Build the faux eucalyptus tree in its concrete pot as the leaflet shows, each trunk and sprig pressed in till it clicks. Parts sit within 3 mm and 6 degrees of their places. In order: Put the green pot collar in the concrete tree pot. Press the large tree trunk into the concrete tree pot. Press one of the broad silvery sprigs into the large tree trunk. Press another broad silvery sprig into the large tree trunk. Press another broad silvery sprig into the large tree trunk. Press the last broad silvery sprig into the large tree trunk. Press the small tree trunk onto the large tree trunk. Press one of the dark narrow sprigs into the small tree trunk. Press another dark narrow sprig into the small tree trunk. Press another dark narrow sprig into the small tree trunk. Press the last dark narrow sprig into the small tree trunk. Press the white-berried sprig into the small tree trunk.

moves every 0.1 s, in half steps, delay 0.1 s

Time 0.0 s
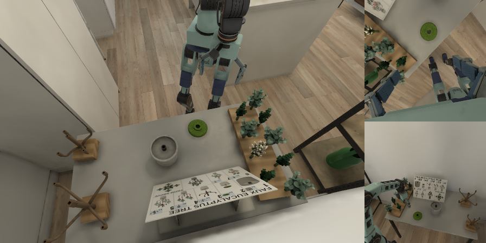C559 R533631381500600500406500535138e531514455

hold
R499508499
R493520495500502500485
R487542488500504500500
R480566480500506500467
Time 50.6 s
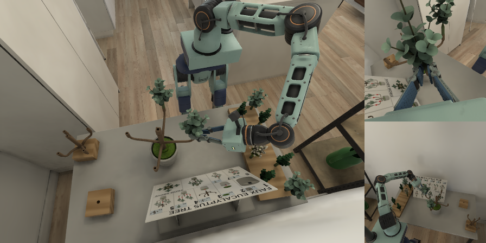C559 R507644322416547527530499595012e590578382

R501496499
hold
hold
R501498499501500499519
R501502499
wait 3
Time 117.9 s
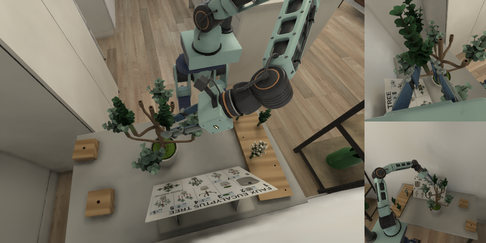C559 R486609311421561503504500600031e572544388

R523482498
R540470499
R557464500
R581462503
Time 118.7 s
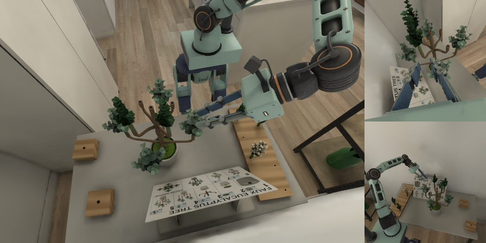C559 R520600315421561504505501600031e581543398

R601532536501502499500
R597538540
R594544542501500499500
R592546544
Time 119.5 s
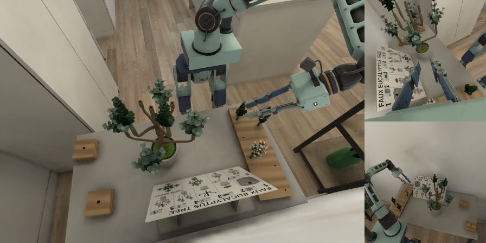C559 R558618332421562502503500600031e596551413

R588552545501496499500
R587554543500496497500
R584554543500494497500
R582558544501494499500
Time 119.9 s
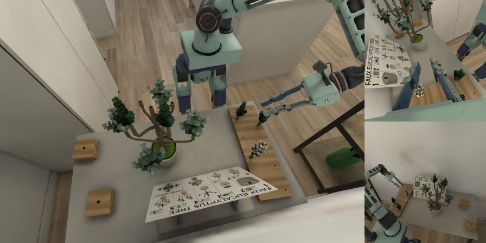C559 R580631343422562498498500600031e602557420

R581560543500494500500
R581566543500494500500
R575568543501494499500
R573574542501494499500
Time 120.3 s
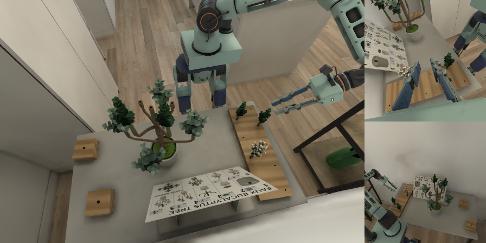C559 R595644352421562495494500600031e608567424

R568576541501494499500
R561582539500494500500
R554590537499494499500
R542596532499494499500
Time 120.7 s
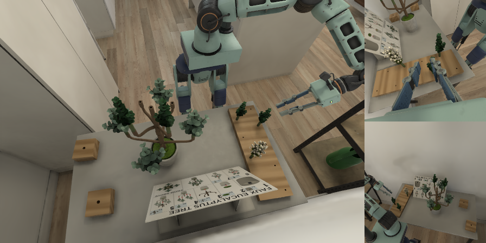C559 R610664361422561491489501599031e613581427

R530596527501494499500
R513592521
R498578513501498499500
R488554505
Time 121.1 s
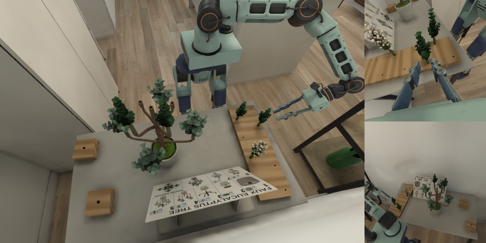C559 R612681365421561489486500599031e615594427

R487530501499498499500
R493512498
hold
R500500500
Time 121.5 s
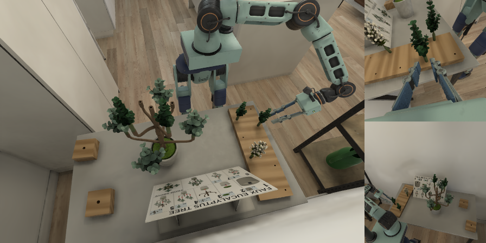C559 R611685365422561488486500599031e615595427

hold
R497502500
R485512498e501504507
R470524497e502508506
R461532495e503510503
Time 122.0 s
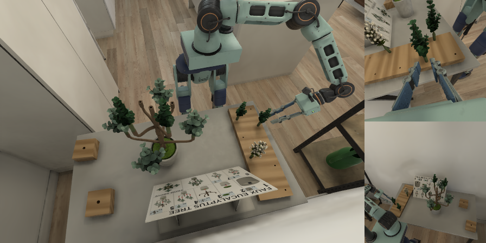C559 R607688364422561488486500599031e615596428

R456534493
R461530495500500500500
R469524498
R479516497
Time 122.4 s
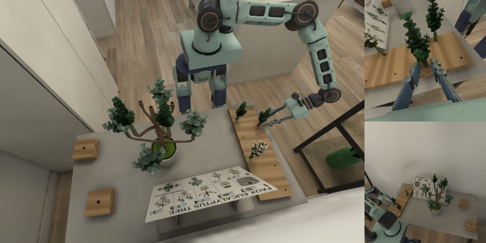C559 R599695363422561489486500599031e615597429

R487510498
R494506500
hold
hold
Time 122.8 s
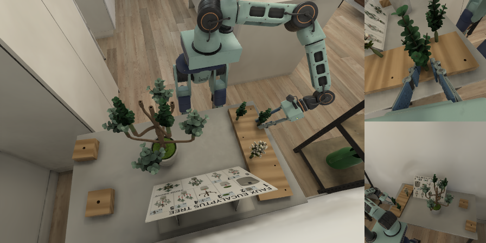C559 R597696363422561489486500599031e615598429

R500500500500500500469
hold
hold
hold
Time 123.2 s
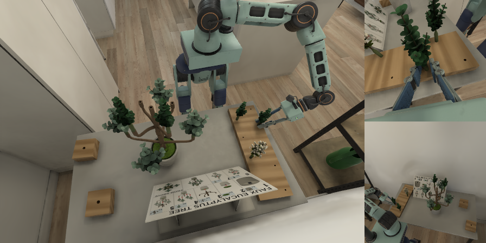C559 R597696363422561489486500599013e615598429

hold
hold
hold
hold
R500486500
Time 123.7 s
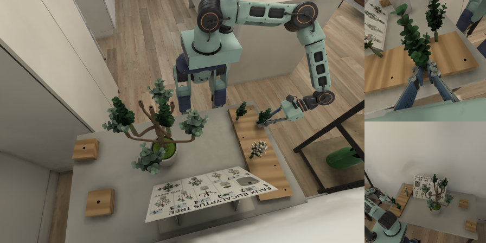C559 R597696363422561489486500599012e615598429

R500472500
R497452500
R487436498
R468420494
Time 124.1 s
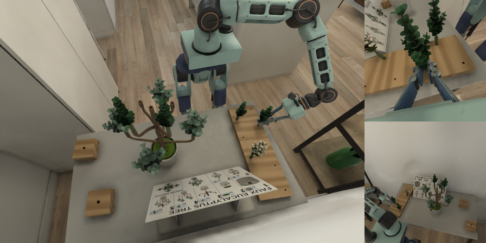C559 R596686363422562489486500599012e615589431

R447414491
R434414489
R427418487500502503500
R424422487500504503500
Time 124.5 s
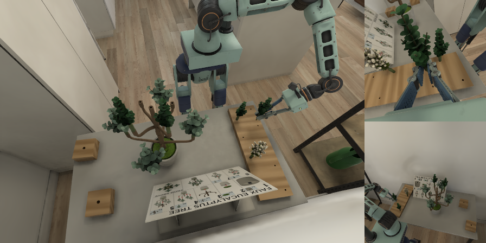C559 R584670361422562489486500599012e612573434

R424422487
R423424488500504503500
R423426488499504501500
R420426485499506501500
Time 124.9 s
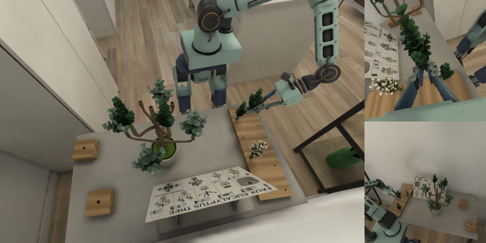C559 R565651358422562491489500599012e606558435

R420426485
R419428487501504501500
R419430487501506501500
R416430487500506503500
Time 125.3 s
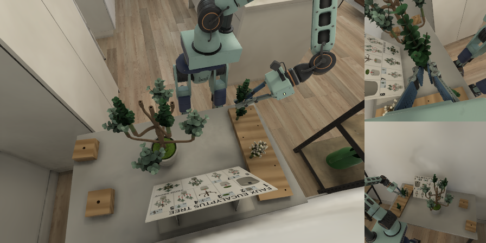C559 R547636355422562495493500600012e598546433

R416432487500504503500
R414434488
R413438486499502501500
R410442486
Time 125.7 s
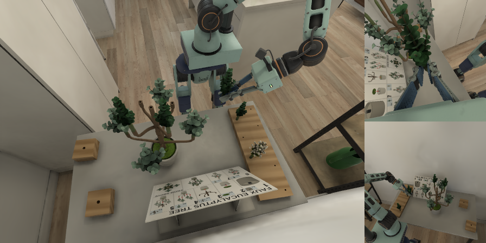C559 R531623353422562496495500600012e590536432

R406444485
R405448483
R403452482501498501500
R402456483501496501500
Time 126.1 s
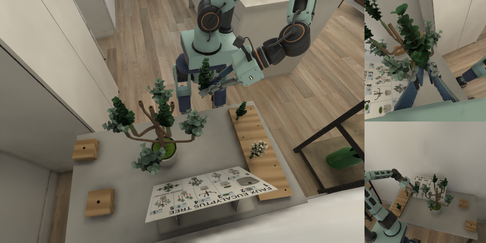C559 R507610349422562497495499600012e581529428

R400462484499494501500
R396468483499492501500
R395474481499490501500
R396480480499488501500
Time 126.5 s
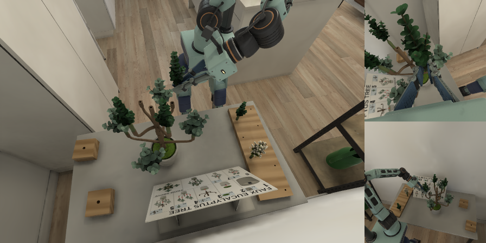C559 R487603346422562494491499600012e572524424

R398484481499486501500e450482480
R412492482499486501500
R424498484499488501500
R450502489499490501500
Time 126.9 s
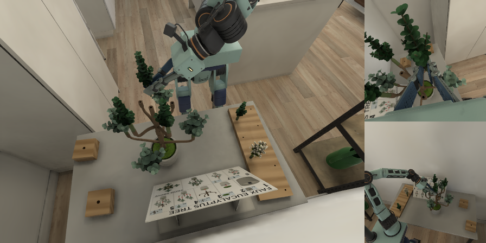C559 R466601342423562487482499598012e562520418

R472506493
R489504497500496500500
hold
hold
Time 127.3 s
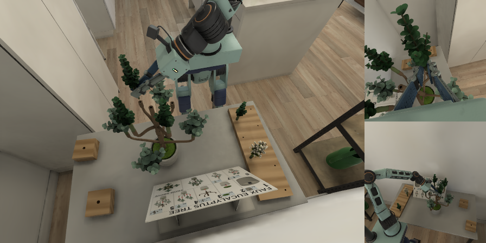C559 R460601341424562483478499598012e560520417

hold
hold
R500500497
hold
hold
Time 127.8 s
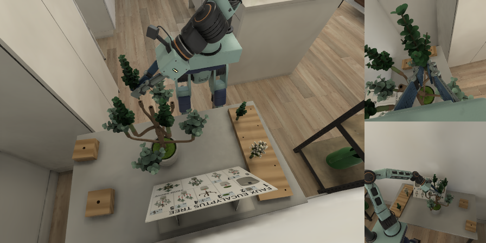C559 R461601340424562483478500598012e560520417

hold
R501506499
R501512499
R500516500
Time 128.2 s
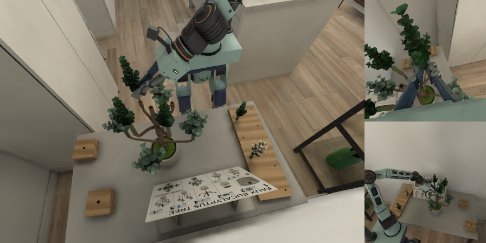C559 R461603340424562483478500598012e561521416

R500518500
R501514499
R501508499
R500504500
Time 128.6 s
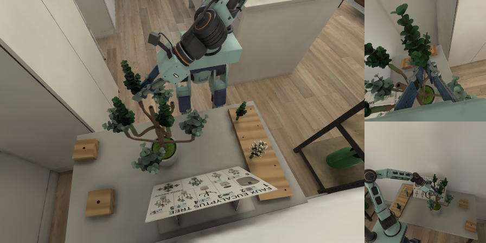C559 R461606340423562483478499598012e562522414

hold
hold
hold
R500508500
R500516500
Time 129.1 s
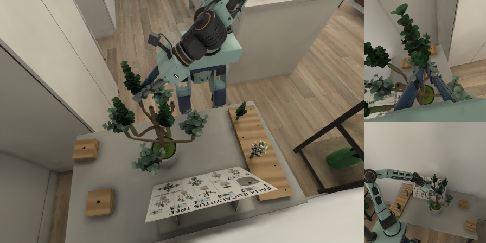C559 R461607340424562483478500598012e562522413

R500524500
R500526500
R500522500
R500526500
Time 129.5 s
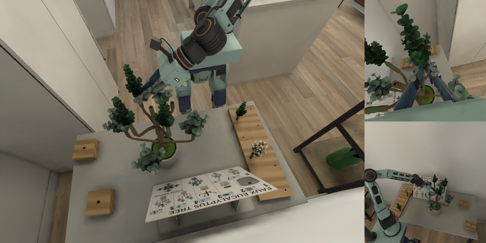C559 R461609340422561483478500598012e565524410

R500526500
R500524500
R499518499
R500510500
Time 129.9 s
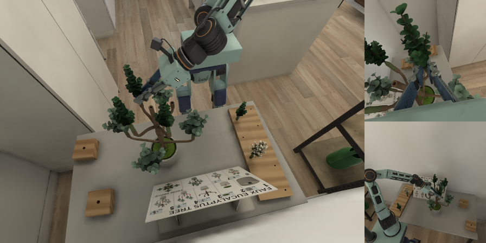C559 R461609340422561483478500598012e565525410

R500504500
R500496500
hold
R500496500
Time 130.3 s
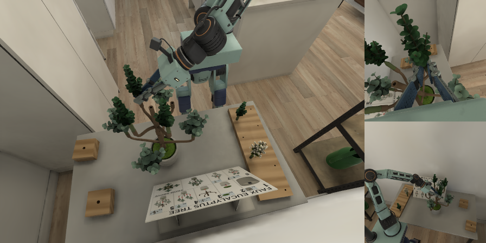C559 R461609340423562483478500598012e564524412

hold
hold
R500500500500500500519
R500502500
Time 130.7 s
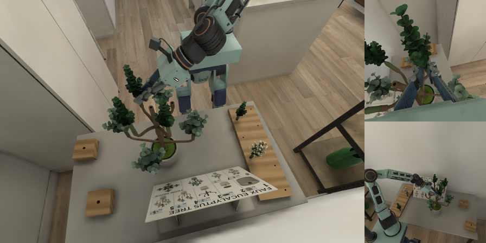C559 R461609340424562483478500598013e563523412

hold
hold
hold
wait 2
R510494502
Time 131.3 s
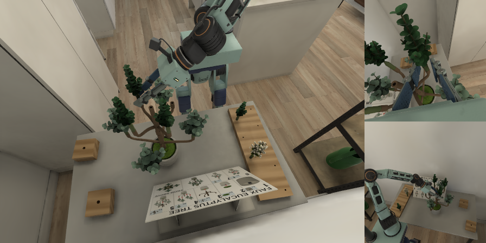C559 R461609340424562483478500598031e563524411

R520486504
R529480506
R538482506500502500500e505492533
R559486509500506500500e516498536
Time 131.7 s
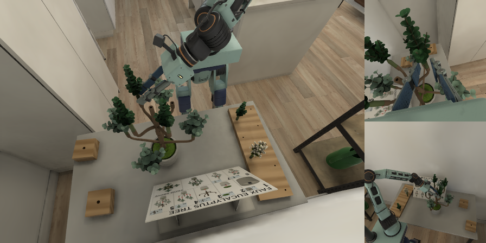C559 R467606341424562483479500598031e564522418

R580492509500508500500e529506536
R596498511500510500500e539512532
R603506513501512501500e542516527
R607514515501512501500
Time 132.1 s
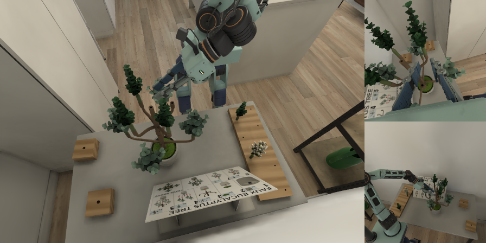C559 R484605343423562487484500599031e572524425

R604520515501514499500
R602526516501514499500
R602530516501514499500
R601532517501514499500
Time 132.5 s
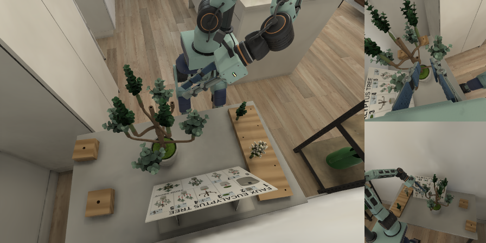C559 R507609347422562495493500600031e582530428

R598536517501514499500
R598542517501512499500
R599546519500512500500
R595550520500512500500
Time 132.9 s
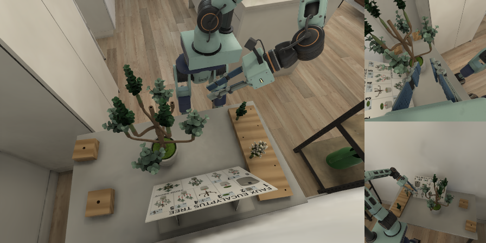C559 R528617350421562502503500600031e591539429

R592552520500512497500
R591558521500512497500
R588562521501510499500
R587566519501510499500
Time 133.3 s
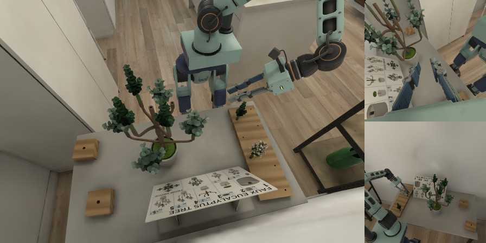C559 R548628355422562508511501599031e599549428

R582566520500508497500
R579572523500506497500
R577576523501506499500
R571578523
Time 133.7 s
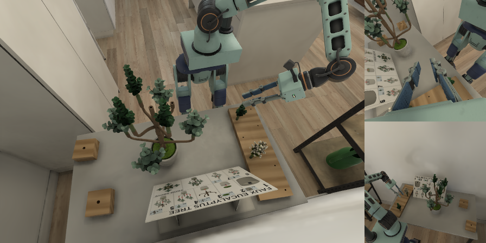C559 R568644360422562513516500599031e606561427

R565584522
R558586523499502499500
R554590524499500499500
R545594524
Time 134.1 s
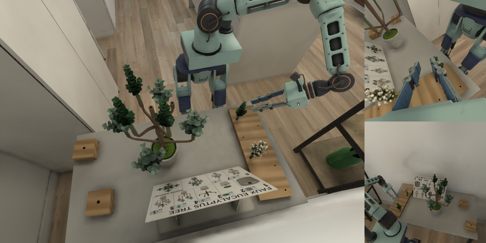C559 R582663365422561513517500599031e611574427

R533594522501496499500
R514586519501494499500
R500572518499494499500
R491548511
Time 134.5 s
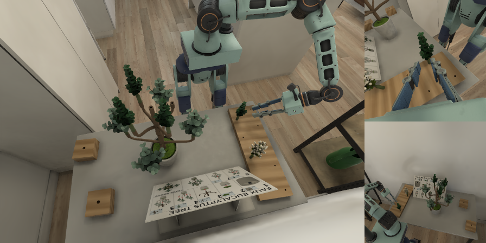C559 R586680369421561511514500599031e614586427

R488526505500498497500
R493512501
hold
hold
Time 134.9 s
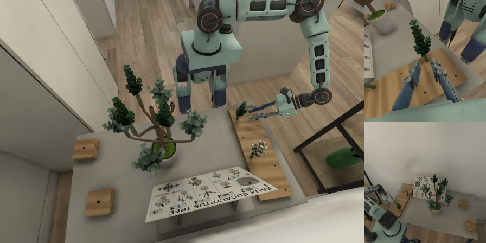C559 R584685370422562510512500599031e614587427

hold
R484512503
R466524506499498501500
R456532507
